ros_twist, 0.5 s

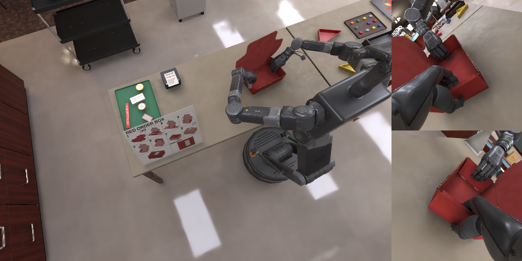R 475 -122 23, -1 0 -100, -6 100 0, 4, tips 15 40 123, 21 59 124, 4 59 124, -13 59 121, -27 58 109. L 461 125 48, 1 -9 -100, -4 100 -9, 28, tips 15 -28 124, 21 -71 125, 4 -70 125, -13 -72 122, -28 -68 109. Base. Camera -109 812 1309, 32 -14 -94, -46 -89 -3

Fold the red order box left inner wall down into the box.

right_twist: {linear: {x: 0.000, y: 0.000, z: 0.000}, angular: {x: 0.00, y: 0.00, z: 0.00}}
right_gripper: {position: 0.000}
right_thumb: {thumb_x: 0.000, thumb_y: 0.000, thumb_z: 0.000}
right_index: {index_x: 0.000, index_y: 0.000, index_z: 0.000}
right_middle: {middle_x: 0.000, middle_y: 0.000, middle_z: 0.000}
right_ring: {ring_x: 0.000, ring_y: 0.000, ring_z: 0.000}
right_little: {little_x: 0.000, little_y: 0.000, little_z: 0.000}
left_twist: {linear: {x: 0.001, y: 0.011, z: -0.003}, angular: {x: 0.10, y: 0.01, z: 0.00}}
left_gripper: {position: 0.005}
left_thumb: {thumb_x: 0.000, thumb_y: -0.011, thumb_z: -0.003}
left_index: {index_x: 0.000, index_y: 0.007, index_z: -0.001}
left_middle: {middle_x: 0.000, middle_y: 0.005, middle_z: 0.000}
left_ring: {ring_x: 0.000, ring_y: 0.002, ring_z: 0.000}
left_little: {little_x: 0.000, little_y: 0.002, little_z: 0.000}
cmd_vel: {linear: {x: 0.000, y: 0.000}, angular: {z: 0.000}}
